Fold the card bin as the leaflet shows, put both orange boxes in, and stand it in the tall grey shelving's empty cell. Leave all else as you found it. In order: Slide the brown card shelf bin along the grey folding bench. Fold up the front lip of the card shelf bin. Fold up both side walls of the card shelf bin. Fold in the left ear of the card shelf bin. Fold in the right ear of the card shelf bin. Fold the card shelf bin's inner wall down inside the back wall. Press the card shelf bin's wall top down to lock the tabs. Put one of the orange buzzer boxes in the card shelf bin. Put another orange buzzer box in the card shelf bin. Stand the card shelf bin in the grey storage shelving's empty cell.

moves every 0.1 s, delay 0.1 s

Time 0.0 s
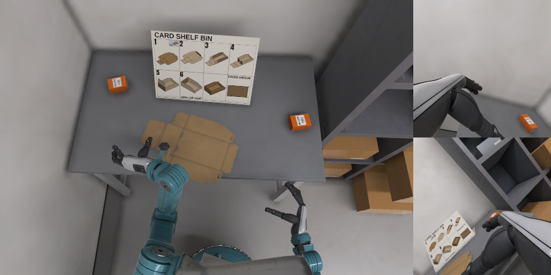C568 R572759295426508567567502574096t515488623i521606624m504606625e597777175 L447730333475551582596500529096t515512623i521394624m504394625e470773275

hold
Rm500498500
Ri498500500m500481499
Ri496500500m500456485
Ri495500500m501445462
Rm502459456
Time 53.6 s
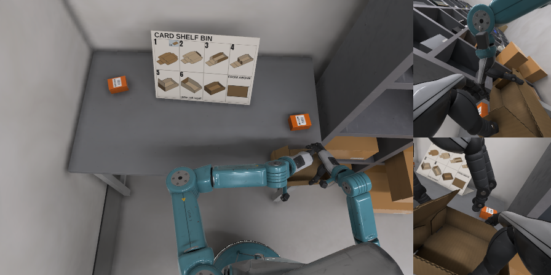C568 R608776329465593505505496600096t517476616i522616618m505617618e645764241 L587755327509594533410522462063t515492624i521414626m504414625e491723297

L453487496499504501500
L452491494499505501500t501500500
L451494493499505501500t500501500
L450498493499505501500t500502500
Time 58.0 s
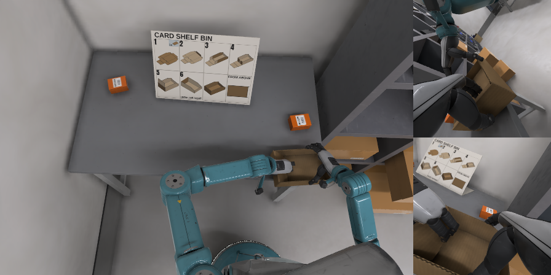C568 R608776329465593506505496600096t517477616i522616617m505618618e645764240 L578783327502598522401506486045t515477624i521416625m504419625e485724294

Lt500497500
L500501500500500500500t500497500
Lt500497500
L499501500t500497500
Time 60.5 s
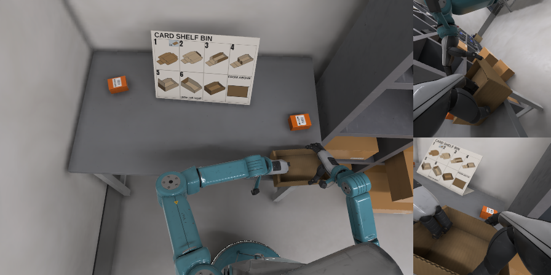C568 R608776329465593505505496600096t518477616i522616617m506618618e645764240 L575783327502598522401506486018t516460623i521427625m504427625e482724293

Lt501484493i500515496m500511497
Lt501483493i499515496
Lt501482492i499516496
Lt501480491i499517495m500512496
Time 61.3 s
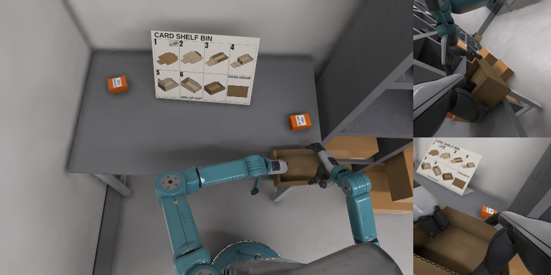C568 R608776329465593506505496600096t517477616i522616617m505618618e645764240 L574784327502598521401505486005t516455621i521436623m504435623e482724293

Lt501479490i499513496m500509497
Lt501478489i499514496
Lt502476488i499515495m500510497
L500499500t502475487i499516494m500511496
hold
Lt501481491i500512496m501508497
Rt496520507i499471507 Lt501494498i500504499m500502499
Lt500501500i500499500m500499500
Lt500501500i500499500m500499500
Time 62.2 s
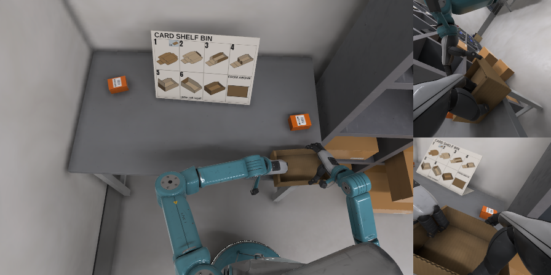C568 R608776329465593506505496600096t517477616i522616617m505618618e645764240 L574783327502598522401505486005t516456622i521437624m504435624e482724293

Lt500502500i500498500m500498500
Lt500502500i500498500m500498500
Lt500508500i500494500m500495500
Lt500514501i500493501m500495501
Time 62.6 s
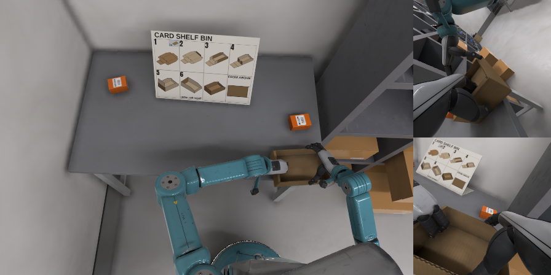C568 R608776329465593505505496600096t517476616i523615618m505617619e645764241 L574783327502598522401505486011t515459623i521433624m504432624e482724293

Lt500513502i500495501m500497501
Lt500510502i500499501m500500501
Li500502500m500503500
Lt500503500i500503500
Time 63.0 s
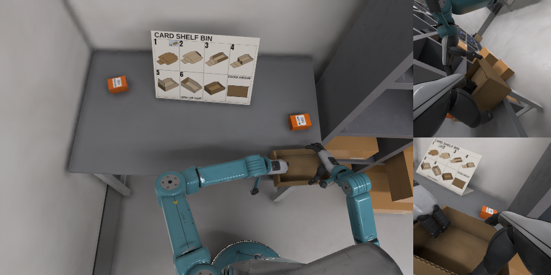C568 R608776329465593506505496600096t517476616i523615618m505617619e645764240 L574783327502598522401505486029t515472624i521428625m504428625e482724293

L501498500i500503500
L502488500m500501500
L502478501
L500475501498500499500e497484506
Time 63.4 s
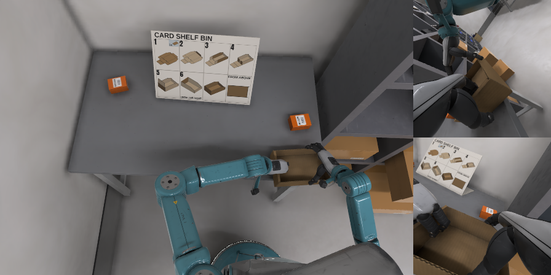C568 R608776329465593505505496600096t517476616i523615618m505617619e645764240 L574781326502598522401505486029t515475624i521431625m504431625e482723294

L499477500496501498500
L494481500493503496500
L491486500490504494500
L491490501490503493500
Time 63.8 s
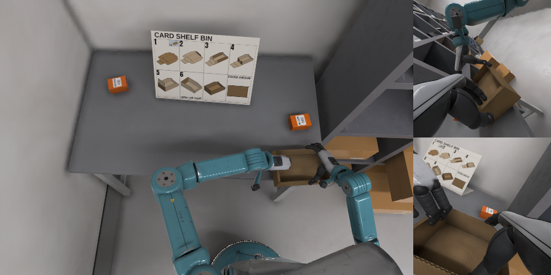C568 R608776329465593506505496600096t517476616i523615618m506617619e645764241 L573771326507599514401509488029t515475624i521431625m504431625e478717295

L494494501493502495500
L497498500496501498500
hold
hold
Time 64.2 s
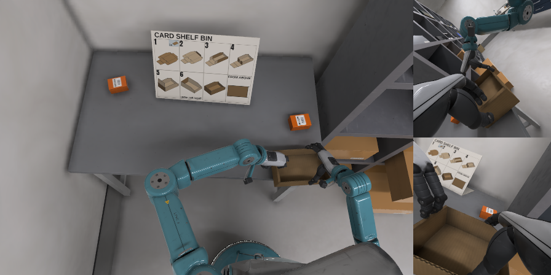C568 R608776329465593506505496600096t517476616i523615618m505617619e645764241 L571768326513599505401514490029t515475624i521431625m504431625e476717294

hold
L500504500
L499507500
L499508500
L500507501
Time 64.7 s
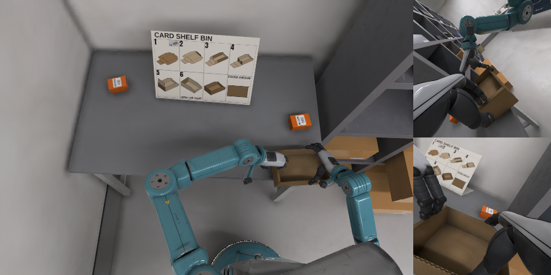C568 R608776329465593506505496600096t517476616i523615618m505617619e645764241 L571770326513599505401513490029t515475624i521431625m504431625e476717294

L500507501
L500509501500500500500i501500500
L499511501m500499501
L498513500i501498501
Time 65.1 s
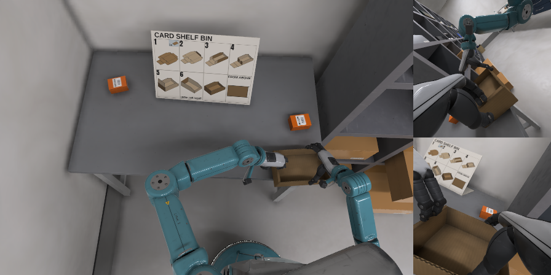C568 R608776329465593506505496600096t517476616i523615618m505617619e645764241 L571771326515599505402515490027t515475624i521433625m504433624e476718293

L498513500m500498502
Lm500497502
Li500497501m500497503
Ri498471506m501484503
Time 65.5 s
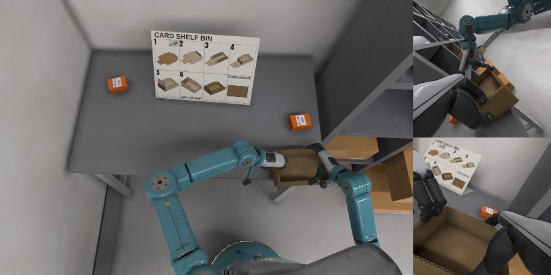C568 R608776329465593506505496600096t517476616i522615618m505617619e645764241 L571771326516599506402516490027t515475624i521433625m505433624e476719293

Li500497501m499497503
Li500496501m499496503
Rt499516506i499478506m500488503 L498510500t500503500i500493501m499493504
Rt499505502i500493503m500496501 L498498500t500509500i500486500m499486503
Rt500500499i500501500m500501500 L496486501499499503500t500514500i500479500m499479503
Rt496499499i500501499m500501499 L488477503500495502500t500517500i500483499m500474500
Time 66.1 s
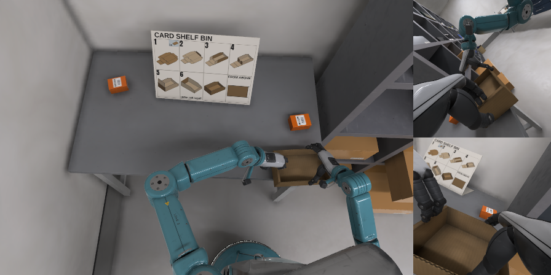C568 R608776329465593505505496600096t518475616i522616617m506618618e645764240 L571770326514599506402515490036t515478624i521426626m504429626e476718293

Rt497498499i499501499m500501499 L474478505500491502500t500518500i500486499m501484498e478481493
Rt497497498i499501498m500501498 L461489508501487502500t500517500i500488500m501488498
R500503500t497494495i499504496m500505495 L454498509501483503500m500495499
R500497500t497492493i499509493m499508493 L451503509501482503500i500496500
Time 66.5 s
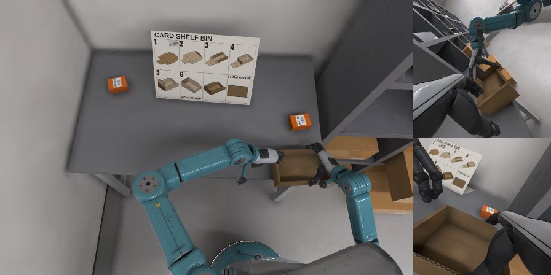C568 R608777329465593505505497600096t518473615i522620615m506621617e645764240 L560763328511599508403512478080t515499625i521405625m504403625e467712290

R500487500t497495493i499509494 L450504509502482503500
R500476501501499499500t498498496i500504497m499503498 L450504509502482504500
R502470504501498498500t500501500i500499500 L450503510501482504500
R507476513503494494500t501501502 L450503510501482503500
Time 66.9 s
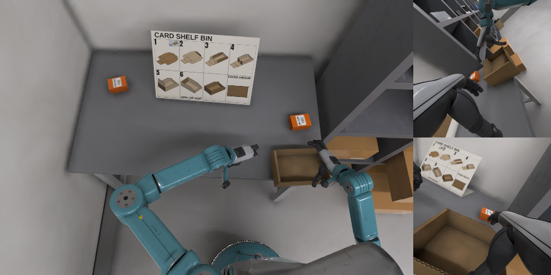C568 R608770329466594505504496600096t514465607i521628609m505628610e645762245 L536764332502599513414508450089t515505625i521401625m504401625e451709276

R511486523506490490500 L450504509502482503500
R513494527507488488500 L451504509502482503500
R513498527507488488500 L451504510502482504500
R513499527507488488500 L450503510501482504500e487491482
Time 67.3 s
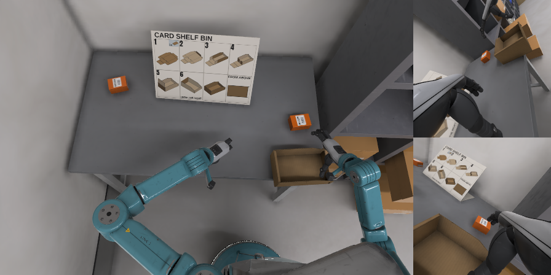C568 R612764337477597508491489599096t515466609i521626609m505628611e649758252 L517765336496599514428507431089t515505625i521401625m504401625e445708268

R513499526507488488500 L450503510501482503500e489491483
R511499521505490490500 L450503510502482503500e491493484
R508499514504493493500 L450503509502482504500
R504500507503496496500 L450504509502482504500
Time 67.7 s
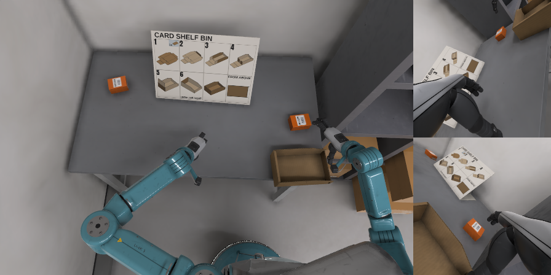C568 R618764348492599514471484594096t515466609i521626609m505628611e654752259 L495766340487598514449506414089t515505625i521401625m504401625e440704261

R501500503 L451504510502482503500
L451504510502482503500
L450503510501482504500
L450503510502482504500
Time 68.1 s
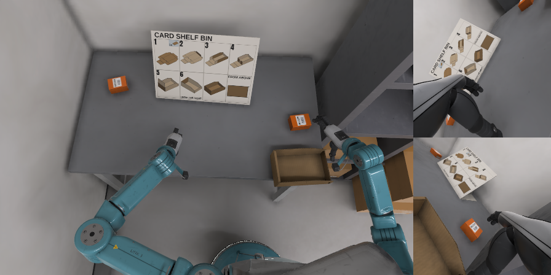C568 R619764351495598517467483593096t515466609i521626609m505628611e654751260 L473768344479597512473506404089t515505625i521401625m504401625e438703256

L450503510502482503500
L450503510502482503500
L450503511502482504500
L451504510502482504500
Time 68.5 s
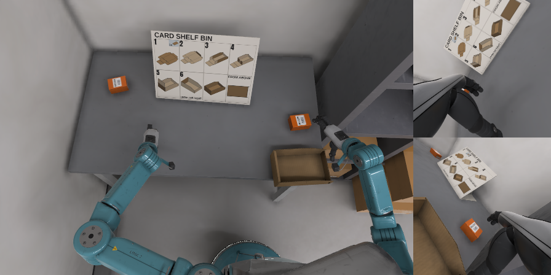C568 R619764351494598517468482593096t515466609i521626609m505628611e654751260 L451769348472596508500508400089t515505625i521401625m504401625e438703255

L451504510502483503500
L450503510502483503500e505503511
L452503510502483503500e507504515
L461502509501486503500e508505515
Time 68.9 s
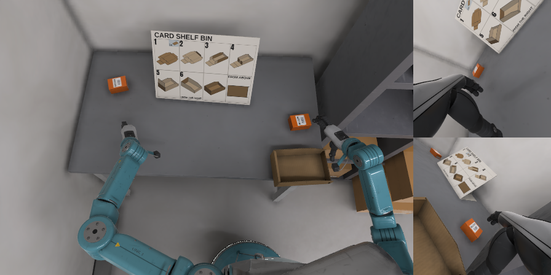C568 R619764350494598517468482593096t515466609i521626609m505628611e654751260 L429771352466594502526511404089t515505625i521401625m504401625e439705259

L472501506501489503500
L485500503
hold
hold
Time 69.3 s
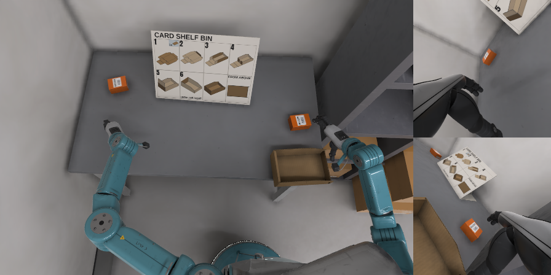C568 R619764351494598517468482593096t515466609i521626609m505628611e654751260 L416771354463593497540513409089t515505625i521401625m504401625e442707264

L501500500500500500500
B500501499
B504506496
B511515491
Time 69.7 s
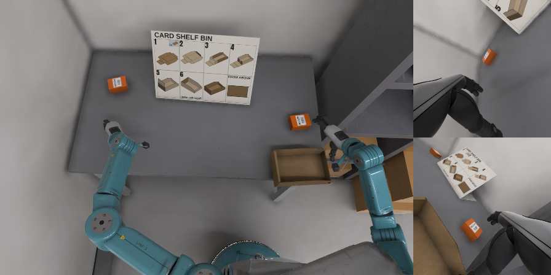C568 R619764350494598517468482593096t515466609i521626609m505628611e654751260 L416771355463593497540513409089t515505625i521401625m504401625e442707264

L499502502 B519526484
B526535478
B532542473
B535546471
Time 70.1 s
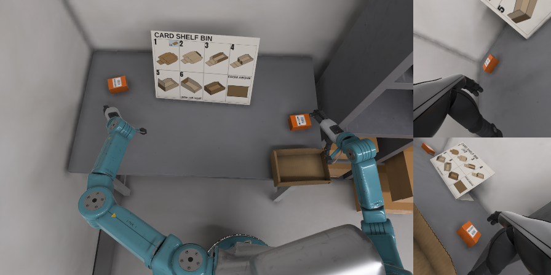C568 R615764358495598517473482595096t515466609i521626609m505628611e647751264 L413771373463593499535513407089t515505625i521401625m504401625e435707278

B537548469
B537548470
B534545472
B529539475
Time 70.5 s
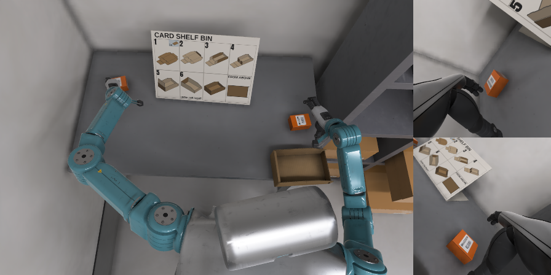C568 R610764371497598517482482597096t515466609i521626609m505628611e633751275 L409771406463593503526513404089t515505625i521401625m504401625e423707309

B524532479
B517523485
B509512492
hold
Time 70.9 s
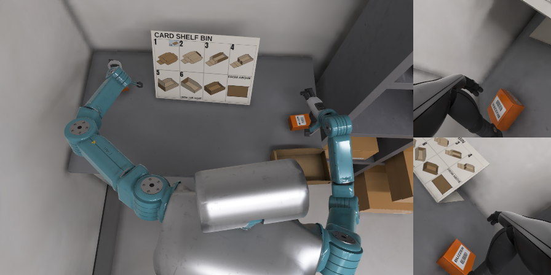C568 R607764380498598517488483598096t515466609i521626609m505628611e623751283 L409772426464593504521513403089t515505625i521401625m504401625e416707330

hold
hold
hold
hold
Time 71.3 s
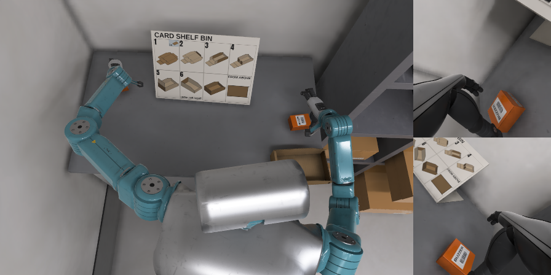C568 R607764379498598517488482598096t515466609i521626609m505628611e623751283 L409771425464593505521513403089t515505625i521401625m504401625e416707331

hold
hold
hold
R500506500t500501502i500500501m500498502 L499499501
R499512500t500507506i500495505m500492506 L499497501
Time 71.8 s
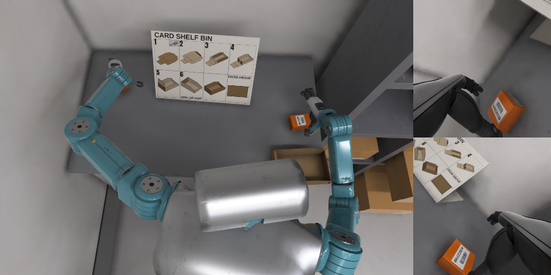C568 R607765379498598518488482598096t515467609i521626609m505627611e623751283 L409771425464593505521513403089t515505625i521401625m504401625e416707331

R499514500t500511508i500490508m500488509 L499496501500501500500
R499513500500499500500t500511507i500488509m500488509 L499497501
R499509500i500488508m500488508
R500503500t500504502i500488507m500488506 L500499500
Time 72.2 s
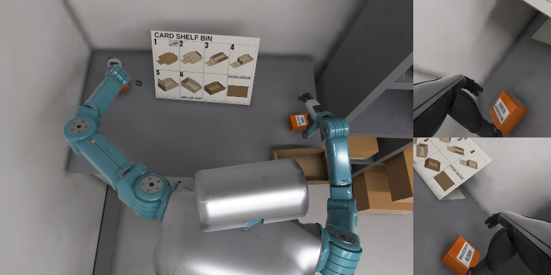C568 R607770379498598517487483598096t515478618i521614619m505613622e622753281 L409770426464593505520513403089t515505625i521401625m504401625e416707331

Rt500503501i500488506m500487503
Rt500504502i500488504m499489501
Rt500507504i500493502m499496500
Rt500507504i500498501m500498501
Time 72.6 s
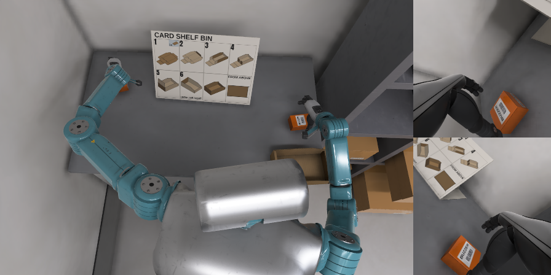C568 R607770379498598517487482598096t515483620i521601625m504600625e622753281 L409770426464593505520513403089t515505625i521401625m504401625e416707331

Rt500510504i500499500
Rt500503500i500496500m500497500 L500500499
Rt500512502i500488501m500493500
Rt499500500i500501500m500499500
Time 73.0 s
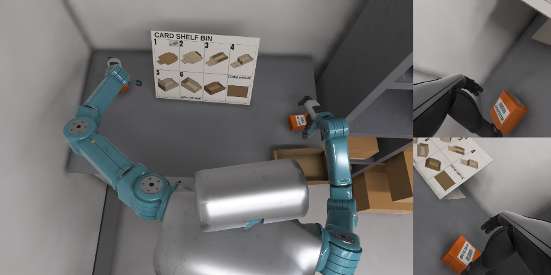C568 R607770379498598517487482598092t515491624i521597626m504598625e622753281 L409770426464593505520513403089t515505625i521401625m504401625e416707331

Rt500500501m500502500
Rt500499500
R500505500t500508500i500495499m500493500 L500505500t500495500i500506500m500506500
R500513500t500511500i500490500m500488500 L500513500t500489500i500512500m500511500
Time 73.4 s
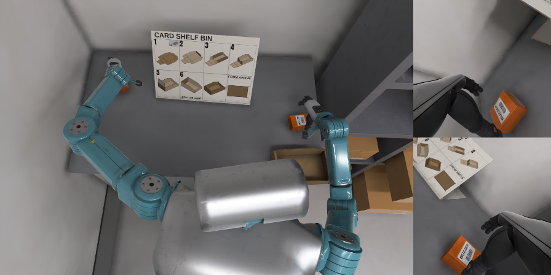C568 R607770379498598518487482598090t515494625i521599626m504598625e622753281 L409770426464593505520513403089t515505625i521401625m504401625e416707331

R499519500t500511500i500490500m500488500 L501519500t500489500i500512500m500512500
R499521500t500510500i500489500m500488500 L501520500t500490500i500512500m500512500
R500521500t500511500i500490500m500488500 L500520500t500490500i500512500m500512500
R500521500t500510500i500490500m500495500 L500520500t500490500i500505500m500510500
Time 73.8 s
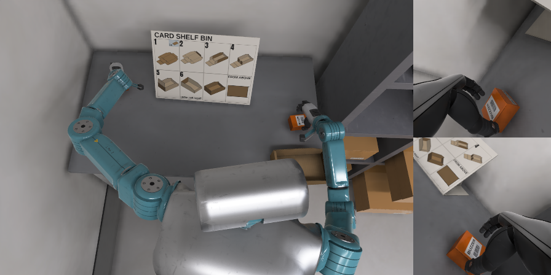C568 R607779379498598517487482598058t515509625i521583626m504580626e620755279 L409779426464593505520513403057t515490625i521419625m504418625e418710333

R500518500t500509500i500496500m500495500 L500518500t500492500i500505500m500505500
R500514500t500498500i500499500m500499500 L500516499t500498500i500501500m500503500
R500512500t500505499i500495499m500494499 L500514499t501494499i500507499m501502500
R499507500499499500500t501507499i500493499 Lt501496499i500505499
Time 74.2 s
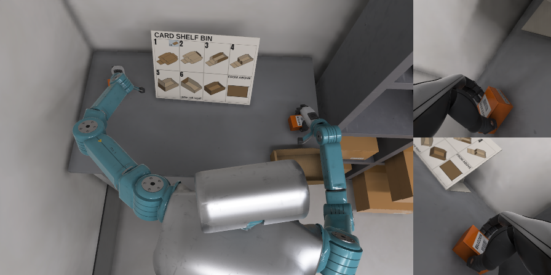C568 R607784379498598518487482597053t515511625i521580626m504580626e620756278 L409782426463593506520515403051t515487625i521420625m503422624e419712333

Rt501510499 L500507499t501495500i500504500
R500501499500500500500t501512499i500493499m500494499 Lt501493499m500504499
Rt501513499 Lt501491499i500504500m500505499
Rt501513499i500492499m500493499 Lt501491499i500506499
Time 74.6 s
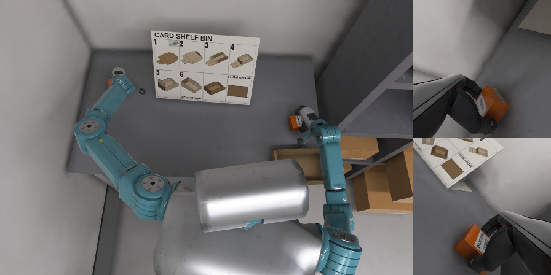C568 R607785379498598517486482597051t515512624i521578625m504578625e619756278 L409785426463593505520513403051t515487624i521421625m504421625e420713334

Rt501514499i500491499 Lt502490499i500507499m500506499
Rt501516498
R500497500t501517498i499490499m500492498 L500497500t502488499i500507499
R500490500 L500491500
R500480500t501519497i499489498 L500480499t501484498i500510499m500508499
R500472500 L501469496t500482498i499511499m500509499
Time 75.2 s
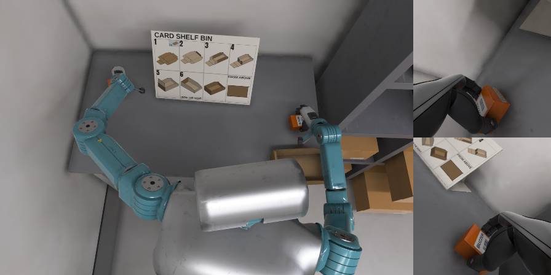C568 R607783379498599517486483598050t515512624i521578625m504577625e620756278 L409782425464593505520513403050t516487624i521422625m504422625e419713333

R497467498500499500500t501521497i500488498m501491498 L507468486500503500500
R493464495500496500500 L515473472500507499500t500480497i499512498
R485468488500492500500t501523496i500486498 L520480460500510499500t501478497m500508498
R474477479500487500500 L523486454500511500500t501477496i500513498m500509497
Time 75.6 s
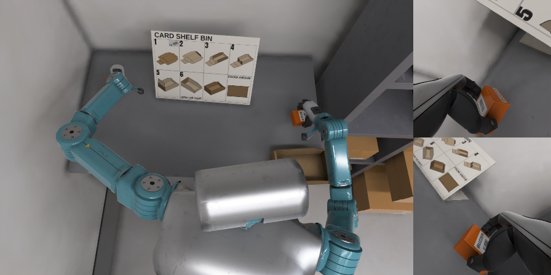C568 R603767377497598517481482596050t515513624i521577625m504577625e623752281 L415769415465593509511514402049t516487624i520423625m504423626e409703322

R467485474500484500500t502525496i499485498m500490498 L526489452499511500500t501476496
R465490472499482500500t502526495i499485497 L529490453499511500500t501475496i500514498
R463492471499481500500t502527495i499484497 L533491456499512500500t501474495m501509498
R463492471500481501500t502529494m500489497 L537491461499513499500t501473495i500515498m501510498
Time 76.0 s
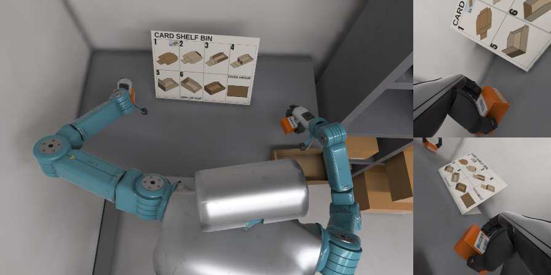C568 R590762366494598516460483590049t515513624i521577625m504577625e624753278 L425765398465593514496514401049t516487624i521423625m504423625e403697312

R464492472500482501500i500483497 L542492466499513499500t501472494i500516497
R464493472499482500500 L547492472499512500500t501471494m500511497
R463493472499482500500t502527495i500484497 L550493479499512500500t501472494
R463492472499481500500t501525495i500485497m500490497e493503504 L552494484499512500500t501473495
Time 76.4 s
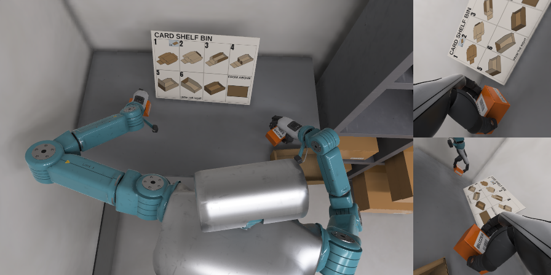C568 R575759354490598514437483576049t515513624i521577625m504577625e624754277 L444761384469593520478513403049t516487624i521423625m504423625e401693306

R472494478499485501500t501523496i500487498m500491498 L553494488500512499500t501475495i499514497m500510497
R487497489t501522497i499488498m500492498 L554494491500512499500t501476496m501509498
R497499497t501521497 L554494492500512500500t500478496i500512498e516517530
R500500500500500500500t501520497i500489498 L554494493500512500500
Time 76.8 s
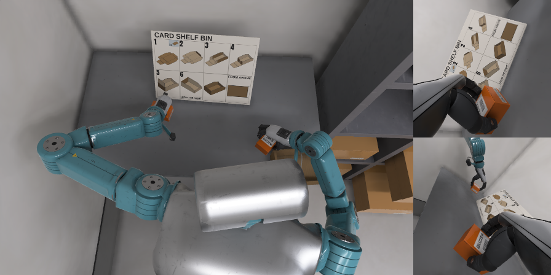C568 R565756346487598511426483565049t515512624i521577625m504577625e622754278 L467759380473593525461513409049t516487624i521423625m504423625e404698314

Rt501521497i500489498 L553494493500511500500
Rt501523496i500488498 L554495492499511500500
L554495492500512500500
L553495493500512499500
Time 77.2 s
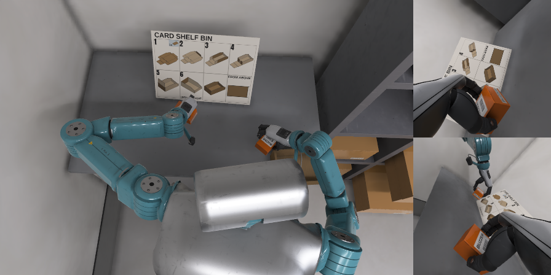C568 R565757346487599511426483565049t515512624i521577625m504577625e622754278 L493756376478593530444513418049t515487624i521423625m505423625e417708333

L553494493500511499500t501476496
Rt501525496i500486498m501491498 L554494493500511500500e541510531
L542495494500509500500
L520497497
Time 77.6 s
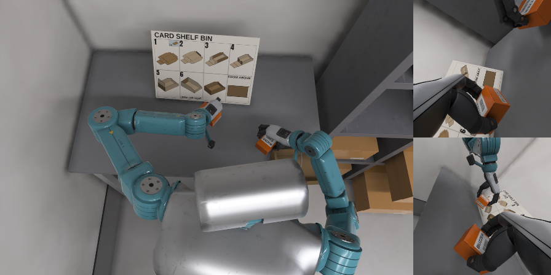C568 R565757346487599511426483565049t515512624i521577625m504577625e622754278 L514754374483593532433513427049t515487624i521423625m505423625e430713343

Rt501524496
Rt501523496i499487498
hold
Lt501477496 B499497501
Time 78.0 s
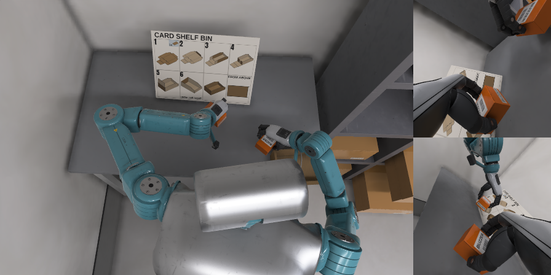C568 R565756346487598512426483565049t515512624i521577625m505577625e622754278 L516753374484593533432513428049t515487624i521423625m505423625e434713345

B498489505
B497478510
B496467516
B494458520
